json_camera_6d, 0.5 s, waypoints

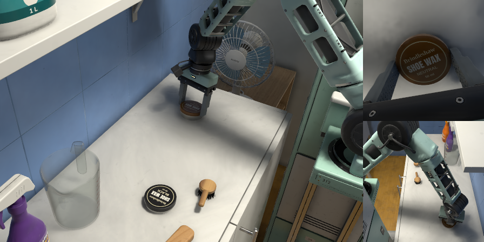R 34 -46 1194, -14 84 52, -76 -43 49, 75. Camera 725, 6 -79 -61
{"arm": {"position": [0.034, -0.046, 1.194], "rotation": [-0.633, 0.325, -0.703, -0.761, -0.430, 0.486], "gripper": 0.075}}

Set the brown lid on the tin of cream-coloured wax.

{"arm": {"position": [0.033, -0.042, 1.196], "rotation": [-0.645, 0.409, -0.646, -0.759, -0.435, 0.483], "gripper": 0.060}}
